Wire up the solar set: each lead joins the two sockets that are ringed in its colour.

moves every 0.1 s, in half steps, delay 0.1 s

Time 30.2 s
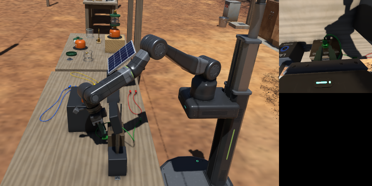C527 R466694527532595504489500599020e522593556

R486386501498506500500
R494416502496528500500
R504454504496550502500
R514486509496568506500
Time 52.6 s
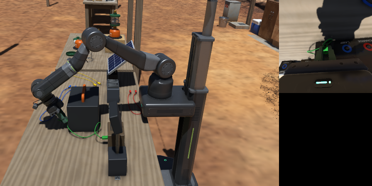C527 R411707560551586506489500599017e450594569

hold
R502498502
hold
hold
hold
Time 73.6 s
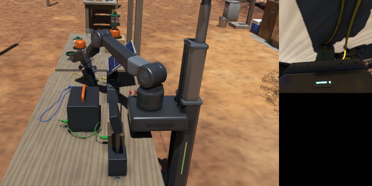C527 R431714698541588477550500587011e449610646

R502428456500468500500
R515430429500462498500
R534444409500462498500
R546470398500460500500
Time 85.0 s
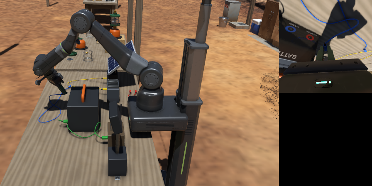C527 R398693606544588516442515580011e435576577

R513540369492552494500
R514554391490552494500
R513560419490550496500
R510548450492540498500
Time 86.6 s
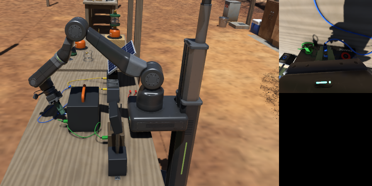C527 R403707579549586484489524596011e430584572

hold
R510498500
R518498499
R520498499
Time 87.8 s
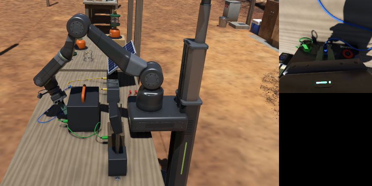C527 R409707579546587484489524596011e433579573

R530500503
R530500503
R534500503
R536502503
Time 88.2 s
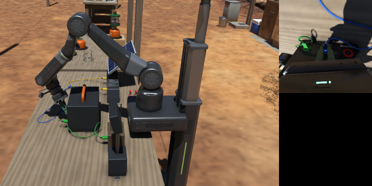C527 R409707580544588483489524596012e434577573

R532502501
R522502499
R512502500
R508502500
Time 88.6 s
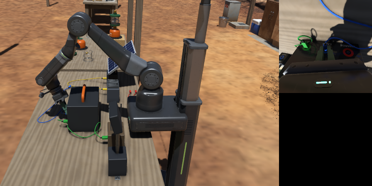C527 R410707580546587483489524596011e433578573

R504502498
R504502498
hold
hold
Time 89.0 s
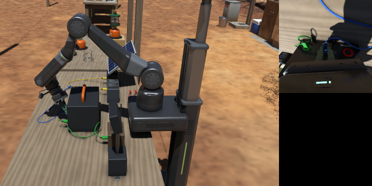C527 R410707580548586484489524596011e433580573

R502500500500500500500
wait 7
R502498500500500500519
hold
hold
hold
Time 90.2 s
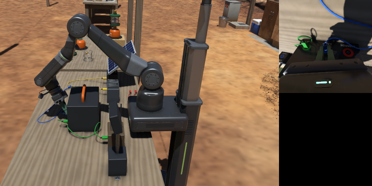C527 R410707580548586484489524596020e433580573

hold
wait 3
R494482502
R484466511502496500500
R476468541504482500500
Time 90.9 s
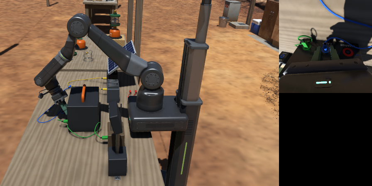C527 R409704580548586484489524596030e433578573

R471482573506468500500
R466494603506462502500
R465496619506460504500
R465496627506460506500
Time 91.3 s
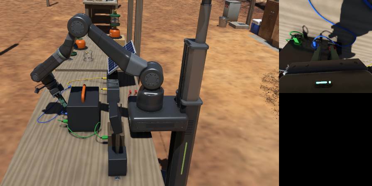C527 R401701598549587499467520592030e431582579

R467494629506460508500
R471492629506460506500
R477490631506460506500
R485488633508458506500
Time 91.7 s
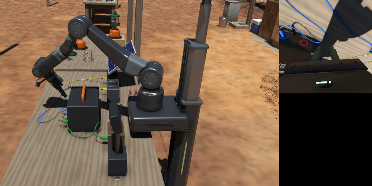C527 R394700626543589516440515579030e431585590

R493486632508454506500
R495490630508452506500
R497498632508454508500
R493512630508454508500
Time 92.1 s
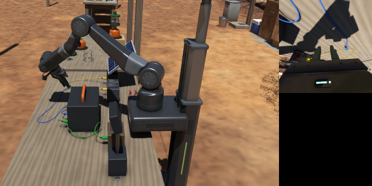C527 R392698654532589533417509555030e434585602

R491524624508454508500
R488532607506458508500
R487534587504462506500
R488532556504470506500
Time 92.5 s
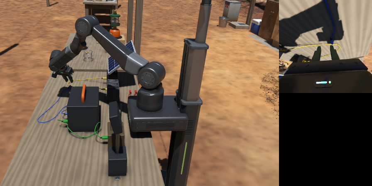C527 R389703680515588544404503527030e436591614

R491526532502478506500
R498520510502486504500
R502514502
hold
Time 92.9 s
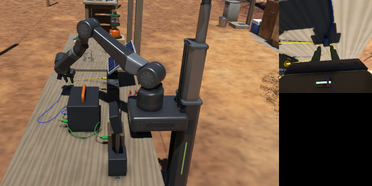C527 R388709686506588547401500513030e436594617

hold
hold
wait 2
R498506500498502500488
R496514500
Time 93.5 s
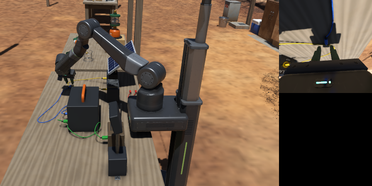C527 R388710686506588547401500513030e435595618

R496522498
R500524498500502500500
R500520498
R502516498
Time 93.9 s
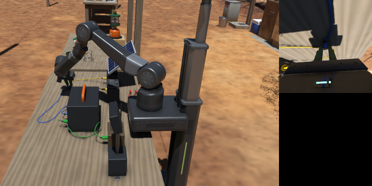C527 R387715686507588546401500514018e434599618

R502510498
R502504500
hold
R502498498
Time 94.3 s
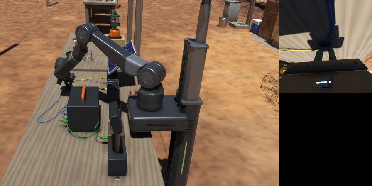C527 R387717686507588546401500514018e433600619

hold
hold
R502498498500500500482
hold
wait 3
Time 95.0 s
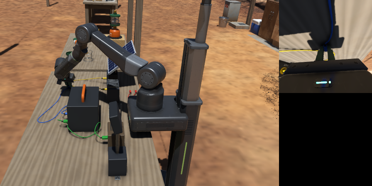C527 R387717686507588546401500514011e433600619

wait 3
R499490478
R496480458500496500500
R496460446500478500500
R500444442498460500500
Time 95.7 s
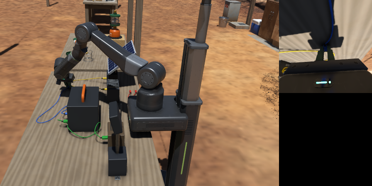C527 R386714681506588546401500511011e434594614

R501424430496446500500
R501412414496440500500
R496414398494436498500
R490428388492436496500
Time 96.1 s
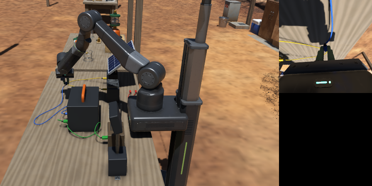C527 R386698664487589543404500471011e443573604

R479454377490434494500
R471478369490432494500
R465502367490430492500
R467518367492430490500
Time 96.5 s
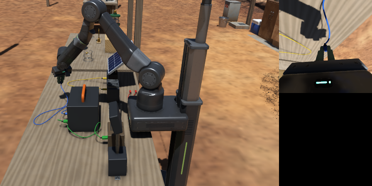C527 R381690638473592527431500428011e447564592

R471526365494430488500
R477526365494430488500
R489522364494428488500
R501516364496428490500
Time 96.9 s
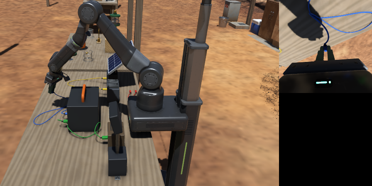C527 R375695609472596507476501403011e443566580

R515504363498426492500
R529492365500426492500
R541482370500426494500
R549478374500426496500
